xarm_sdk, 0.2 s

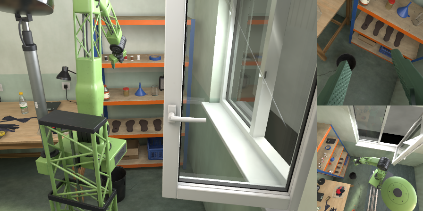R 618 114 507, 61 35 -71, 77 -50 41, 61. Base. Camera -978 -668 974, 88 26 -40, 29 -96 1
arm.set_servo_cartesian([617.9, 113.5, 507.4, 150.1, -34.8, 75.3])
arm.set_gripper_position(496)
base.move(0.0, 0.0, 0.0)

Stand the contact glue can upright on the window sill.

arm.set_servo_cartesian([616.9, 113.6, 508.1, 150.0, -34.9, 75.4])
base.move(1.0, -3.0, 1.1)
